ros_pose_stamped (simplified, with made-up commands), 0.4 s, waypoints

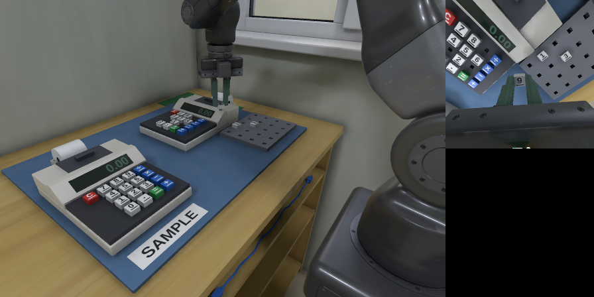R 560 -143 118, -1 0 -100, -59 -81 1, 19. Base. Camera 113 409 377, 54 -68 -50, -78 -62 1
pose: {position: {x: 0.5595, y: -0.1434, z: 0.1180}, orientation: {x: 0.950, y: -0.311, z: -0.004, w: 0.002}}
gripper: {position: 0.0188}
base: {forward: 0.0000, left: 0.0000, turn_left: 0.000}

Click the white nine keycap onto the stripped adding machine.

pose: {position: {x: 0.6072, y: -0.1267, z: 0.1226}, orientation: {x: 0.831, y: -0.556, z: -0.001, w: 0.000}}
gripper: {position: 0.0000}
base: {forward: 0.0001, left: 0.0000, turn_left: 0.000}
